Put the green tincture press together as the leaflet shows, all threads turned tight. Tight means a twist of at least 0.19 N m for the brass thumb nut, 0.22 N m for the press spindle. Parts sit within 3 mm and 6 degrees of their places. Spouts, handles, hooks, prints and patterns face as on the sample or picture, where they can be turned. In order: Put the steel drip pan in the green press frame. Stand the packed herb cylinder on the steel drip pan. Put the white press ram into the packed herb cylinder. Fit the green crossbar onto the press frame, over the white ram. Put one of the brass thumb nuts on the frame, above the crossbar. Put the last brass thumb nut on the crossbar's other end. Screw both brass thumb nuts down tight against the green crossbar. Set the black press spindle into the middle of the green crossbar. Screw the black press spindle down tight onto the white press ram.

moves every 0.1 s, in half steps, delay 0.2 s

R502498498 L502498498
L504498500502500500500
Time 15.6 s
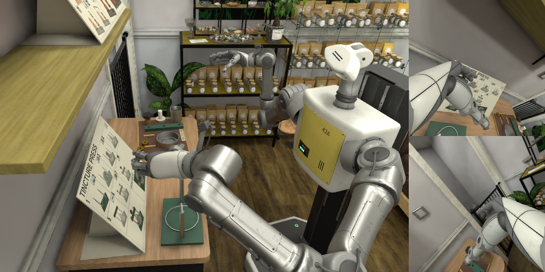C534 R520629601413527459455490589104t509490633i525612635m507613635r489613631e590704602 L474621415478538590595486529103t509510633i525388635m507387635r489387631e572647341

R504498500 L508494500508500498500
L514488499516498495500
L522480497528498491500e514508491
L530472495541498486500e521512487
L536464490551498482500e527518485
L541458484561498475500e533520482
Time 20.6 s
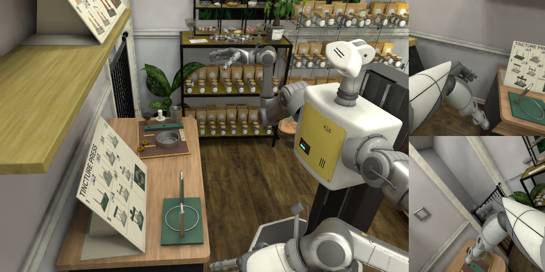C534 R520626601413527459455490589104t509490633i525612635m507613635r489613631e590701602 L523660362464574556584500554103t509510633i525388635m506387635r489387631e648636323

R502446500e498448508 L502446500e498450500
R502450500e498452506 L502450500e498454500
R502458500e500460500 L502458500e498460500
R502460502e500462498 L502460500e498462500
R502458502e500460498 L502458502e498460500
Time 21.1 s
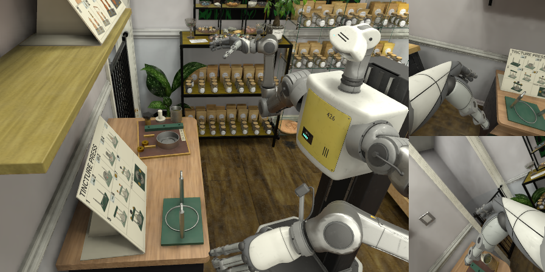C534 R520611601413527459455490589104t509490633i525612635m507613635r489613631e590685604 L523645362464574556584500554103t509510633i525388635m506387635r489387631e648621323

R504456500e500458498 L502456502e500458500
R504456500e500458498 L502456500e500456500
R502456500e500458500 L504456500e500458500
R502456500e500458500 L502456500e500458500
R502456500e500458500 L502456500e498458500
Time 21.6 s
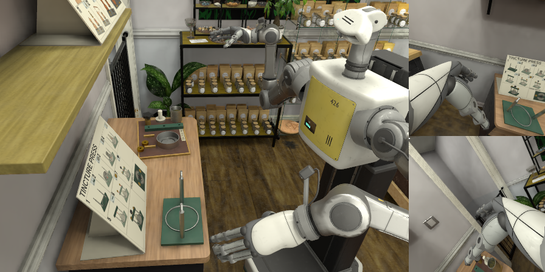C534 R520599601413527459455490589104t509490633i525612635m507613635r489613631e590673604 L523634362464574556584500554103t509510633i525388635m506387635r489387631e649609323

R502458500e500460498 L502458500e498458500
R502456502e500458500 L502456500e498456500
R502458502e500460498 L502456500e498460500
R502456500e500458500 L502454502e498458500
R502456500e500456500 L504454502e498458500
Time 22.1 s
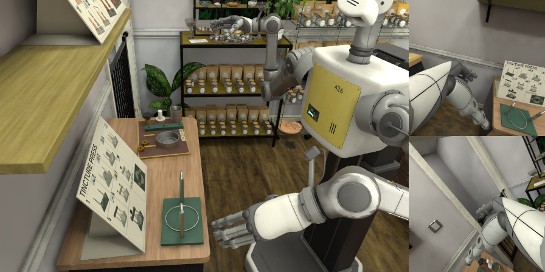C534 R520587601413527459455490589104t509490633i525612635m507613635r489613631e590661604 L523622362464574556584500554103t509510633i525388635m506387635r489387631e648597323

R504456500e500458500 L504456500e500458500
R504458500e500460498 L502460500e498460500
R502464500e500466494 L502464500e498464500
R502474502e501476488 L502472500e498472500
R502482502e502484494 L502484500
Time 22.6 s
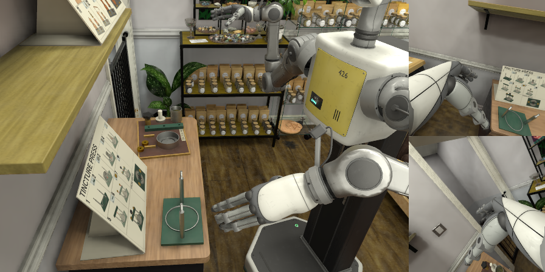C534 R520576601413527459455490589104t509490633i525612635m507613635r489613631e590650603 L523610362464574556584500554103t509510633i525388635m506387635r489387631e649586323

L502492502
L502496502
hold
hold
B501501499
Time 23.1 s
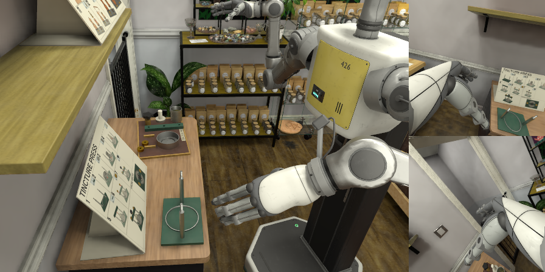C534 R520573601413527459455490589104t509490633i525612635m507613635r489613631e590648602 L523608362464574556584500554103t509510633i525388635m506387635r489387631e648584323

B504509493
B509523483
B515536474
B520545467
B522550464
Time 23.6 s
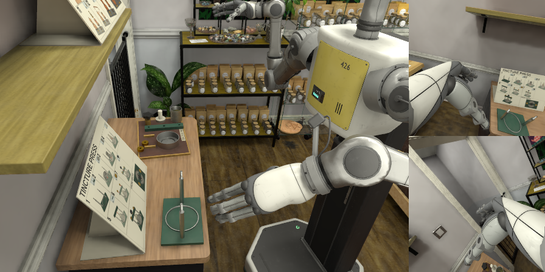C534 R524574600412526462458490590104t509490633i525612635m507613635r489613631e595648594 L518607361466575557586501551103t509510633i525388635m506387635r489387631e640584313

B521548465
B518541469
B514531476
B508517487
hold
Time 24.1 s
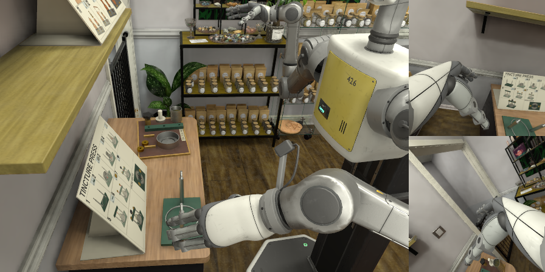C534 R535572582407527474470489595104t509490633i525612635m507613635r489613631e606648572 L500608346473574562592500540103t509510633i525388635m506387635r489387631e617584287

hold
hold
hold
hold
hold
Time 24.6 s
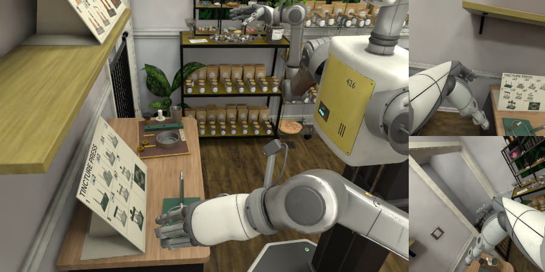C534 R537573583407527475471490595104t509490633i525612635m507613635r489613631e607648571 L499607347474574562592500538103t509510633i525388635m506387635r489387631e615584286

hold
hold
hold
hold
Rt500499500i500502499
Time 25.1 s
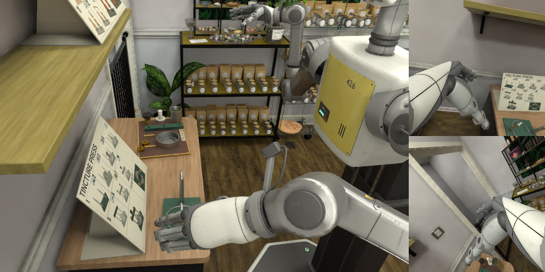C534 R537573582407527475471490595104t509490633i525612635m507613635r489613631e607648571 L499607346474574562592500538103t509510633i525388635m506387635r489387631e615584286

Rt499492497i500511495m500506497r500503499
Rt498482491i500520488m500516490r500510494
Rt497475485i500523483m500524482r500519487
Rt498479486i500519484m500523481r500527480
Ri500513487r500518485
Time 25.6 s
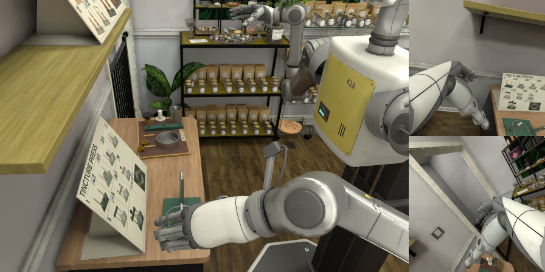C534 R537573582407527475471490595104t507478628i525626628m507623629r489619628e607648571 L498607346474574562592500539103t509510633i525388635m506387635r489387631e615584286

Rm500508493
Rr500504495
Rt500496495
hold
R502498500t500499498
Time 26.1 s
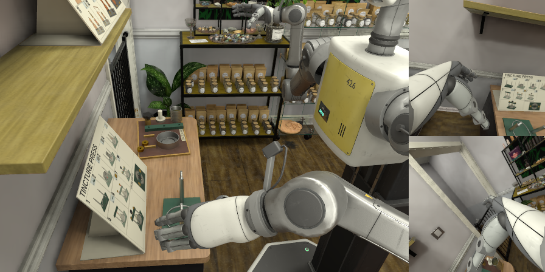C534 R537573582407527475471490595104t506462617i525643612m507643612r488642610e607648571 L498607346474574562592500539103t509510633i525388635m506387635r489387631e615584286

R498496498497498505500
R491492496494496510500e497506495
R484488493489494515500e500508492
R482482492484490520500e495512489
R477478491479488525500e491516486
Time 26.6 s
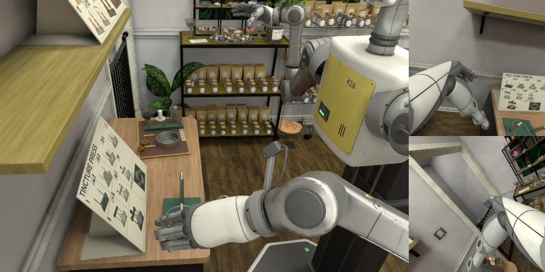C534 R535572581406522472469491595104t506461615i525643612m507643612r488643608e606649570 L498607346474574562592500539103t509510633i525388635m506387635r489387631e615584286

R473474490474486530500e490520482
R473470488469484536500e488524476
R475468489464480539500e486526472
R476466493457478545500e485528469
R479464497449476548500e482530467
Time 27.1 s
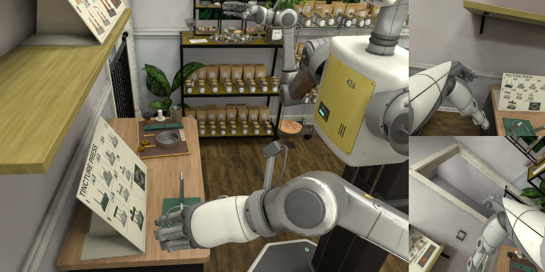C534 R527563577410487458457504590104t506461615i525643612m507643612r488643608e603654565 L498607346474574562592500539103t509510633i525388635m506387635r489387631e615584286

R483468506442474550500e481532461
R487472515434472554500e478532458
R490482527428470555500e477532454
R492494539423468556500e477532452
R495512550419468557500e476532448
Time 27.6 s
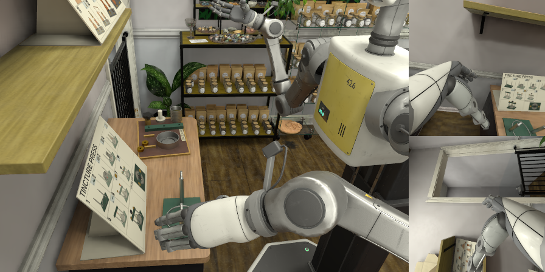C534 R523552579441428463431521569104t506461615i525643612m507643612r489643608e598662555 L498607346474574562592500539103t509510633i525388635m506387635r489387631e615584286

R493532561413470559500e475532444
R489556568409470559500e473530443
R482584568407472560500e474528440
R475614561405476560500e476526440
R468640550405480558500e478522439
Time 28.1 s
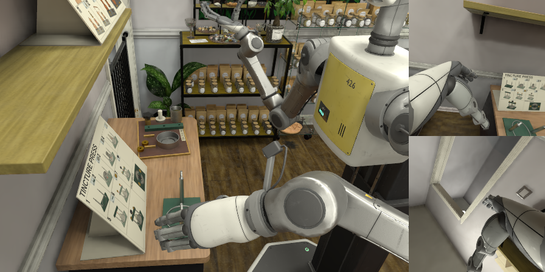C534 R522560597494404526404513527104t506461615i525643612m507643612r489643608e591670540 L498607346474574562592500539103t509510633i525388635m506387635r489387631e615584286

R462660533406484556500e478518439
R452676513404488556500e472516439
R438686489399488560500e463510443
R419690467394488567500e450504452
R400680447393490571500e440496462
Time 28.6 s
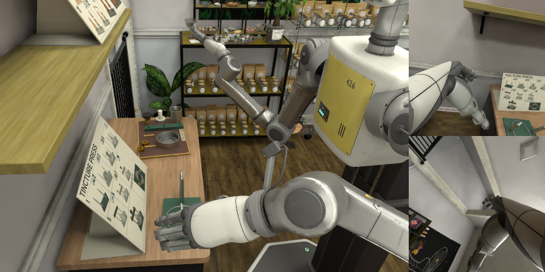C534 R512604609524468592405474516104t506461615i525643612m507643612r489643608e584675524 L499607346474574562592500539103t509510633i525388635m506387635r489387631e615583286

R393662428396496566500e437492473
R398640412405502558500e438488479
R408620402413510550500e440486481
R421602395421516540500e445484484
R435586392429520530500e449484485
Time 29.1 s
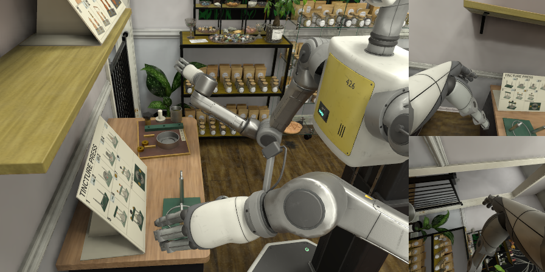C534 R484654589509566575430451552104t506461615i525643612m507643612r489643608e569672517 L498608346474574562592500539103t509510633i525388635m506387635r489387631e616583286

R448570397437522522500e454484486
R460556404446522514500e459486489
R470546412455522510500e463486490
R477536425464522506500e469486491
R484526438470520503500e474488492
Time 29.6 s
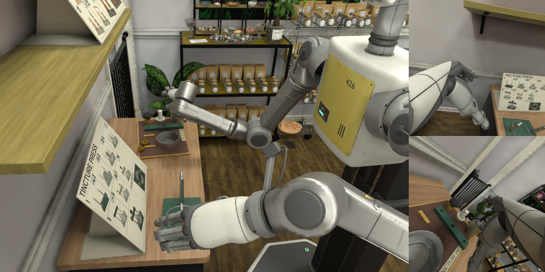C534 R468677558500597524454478586104t506461615i525643612m507643612r489643608e558669513 L498608346474574562592500539103t509510633i525388635m506387635r489387631e616583286

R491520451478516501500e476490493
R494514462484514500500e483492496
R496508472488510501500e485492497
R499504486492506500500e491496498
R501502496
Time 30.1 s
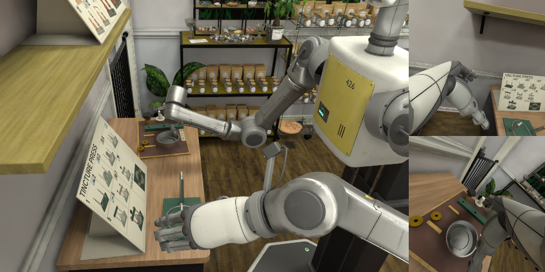C534 R464683542500600502470498595104t506461615i525643612m507643612r489643608e553667511 L498607346474574562592500539103t509510633i525388635m506387635r489387631e616583286

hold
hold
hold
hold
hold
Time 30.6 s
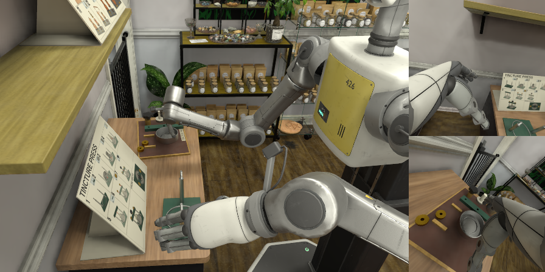C534 R464684541500600500472500596104t506461615i525643612m507643612r489643608e552666511 L498607346474574562592500539103t509510633i525388635m506387635r489387631e616583286

R503498503
hold
R503498503
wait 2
R501500504500488500500t500502502i500497503m500497503r500497503
R501502506500474500500t501506504i500493506m500494506r500494506
R502504510500462500500t501508508i500490509m500491509r500491509
R501504512500456502500t501511509i500489509m500489509r500490509
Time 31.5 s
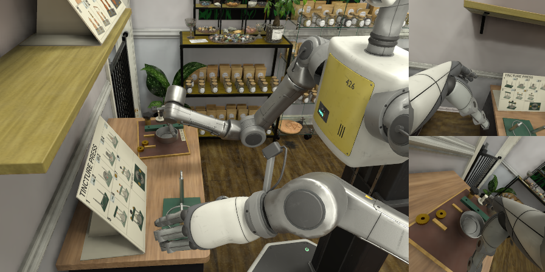C534 R464684542501600500462500593104t506463616i525640614m507640615r489641611e554667513 L498608346474574562592500538103t509510633i525388635m506387635r489387631e616583286

R501506514498452502500t501511507i500489509m500489509r500489509
R501506512498450500500t501512506i500489509m500488509r500489509
R501506512498450500500t500508504i500499500m500500499r500495504e532498552
R501506512498450502500t499512506i500494502m500497500r500496502e531496557
R501504512498450502500t499492497i500498502m500498502r500498501
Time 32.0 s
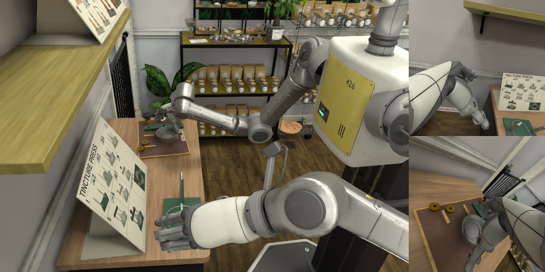C534 R464686544501600500425500567104t508479628i525625627m507625628r489626624e564669525 L498607346474574562592500538103t509510633i525388635m506387635r489387631e616583286

R501504512500450500500t499494497i500498502m500497503r500496502
R501504512498452500500t500497497i500499502m500497503
R501506514498452500500t500500499i500498502m500497502
R501504512498450502500t500503501
R501506512498450502500t500505502i500496502m500498501
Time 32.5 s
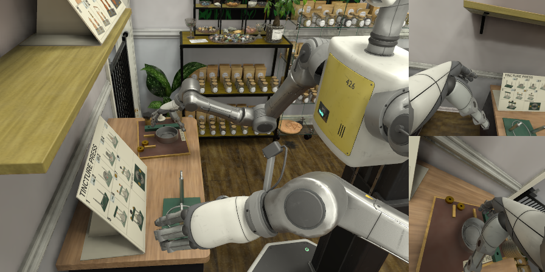C534 R463687547501600500403501525104t507479627i525623629m507623629r489622626e570666540 L498607346474574562592500538103t509510633i525388635m506387635r489387631e616583286

R501506512498452500500t500523506i499487504m500493501
R500506510498452500500t500500499i500500499m500499500
R500506508498450500500t500497498m500501500
R500506508498450500500t499490497
R502508510498452500500
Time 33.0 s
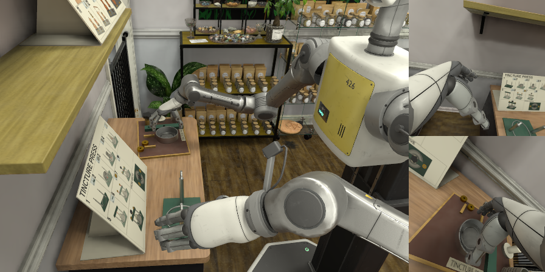C534 R463690550500600500402500478104t508485629i525618631m507619631r489622626e572658554 L498607346474574562592500538103t509510633i525388635m506387635r489387631e616583286

R502510510498456500500
R500524510498472500500
R500536510
R501534506
R502526502
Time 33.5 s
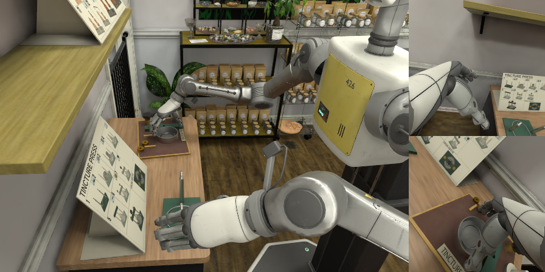C534 R463696552500600500414500449104t508482628i525621629m507621630r489622626e569652561 L498607346474574562592500539103t509510633i525388635m506387635r489387631e616583286

R502514500
hold
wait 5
R502496498
hold
R500498500
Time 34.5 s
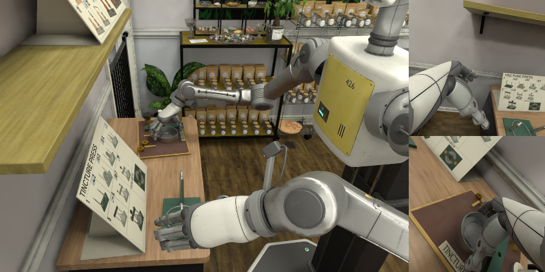C534 R463699552500600500414500449104t508482628i525621629m507621630r489622626e570653560 L498607346474574562592500539103t509510633i525388635m506387635r489387631e616583286

hold
Rt500502501m500499501r500500501
Rt501505503i500496503m500495503r500496503
Rt501509505i500493505m500492505r500493505
Rt501511505i500490506m500489504r500490504
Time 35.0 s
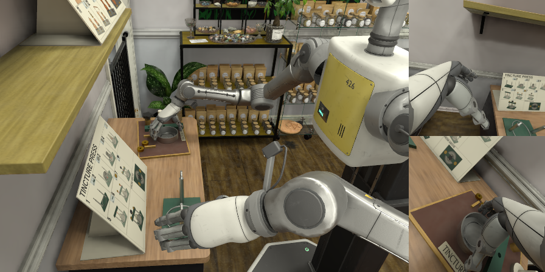C534 R462699552500600500414500449104t508482629i525621629m507620631r489622626e569653560 L498607346474574562592500539103t509510633i525388635m506387635r489387631e616583286

Rt502511503i500488504m500489502r500489503
Rt501505501i500493502m500495501r500495501
Rt500499499i500502499m500499500r500496500
Rt499510503i500499501m500497501r500498500
Rt500522504i499491503m500493501
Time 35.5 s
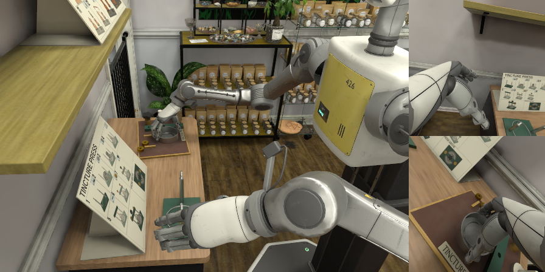C534 R462699552500600500414500449101t509492633i525609635m507610635r489609631e569653560 L498607346474574562592500539103t509510633i525388635m506387635r489387631e616583286

Rt500531504i499484504m500491501
R502498500t500529503m500490500r500495501
R502484498t500529503i499484503m500488500
R505466493t500528502r500494501
R514454478t499528503
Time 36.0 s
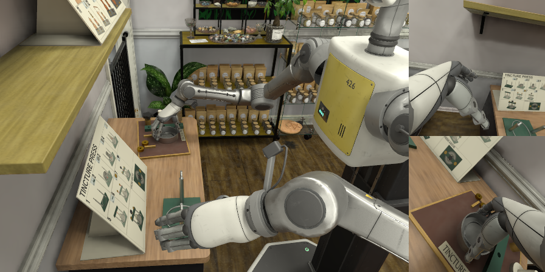C534 R463699552500600500414500449100t509494634i525610636m507611636r489608631e569652560 L498607346474574562592500538103t509510633i525388635m506387635r489387631e616583286

R524452460500502500500t499529503
R533458437500504500500t499529503
R539468417500504500500t499530503i499487503e525528474
R545480410500506500500t499530503
R549486407500506500500t499529503
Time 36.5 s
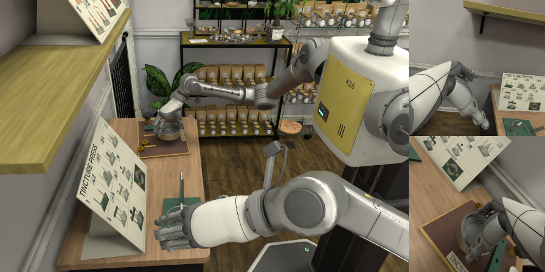C534 R468688541500600500413500451099t509494634i525608636m507610635r488607632e575655558 L498607346474574562592500538103t509510633i525388635m506387635r489387631e616583286

R553490406500506500500t499529503i498485503
R551490409500506498500t499529503
R553492408498504498500t499530503
R554494410498502500500t499530503i498486503r501495501e523534450
R555496410500504500500t499529503
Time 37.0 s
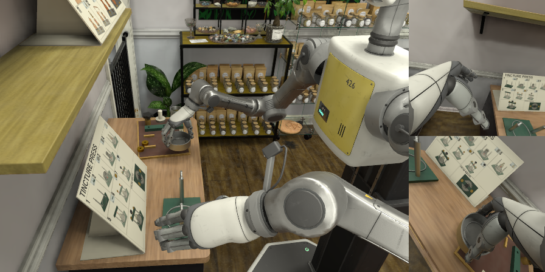C534 R482685515500600500410500457100t509494634i525609636m507610635r488607632e583664548 L498607346474574562592500538103t509510633i525388635m506387635r489387631e616583286

R557494409t499529503
R556494412500502498500t499529503r501496500
R554496412500502498500t499530503
R554496410500502500500t499530503
R555496408500502500500t499529503r501495501
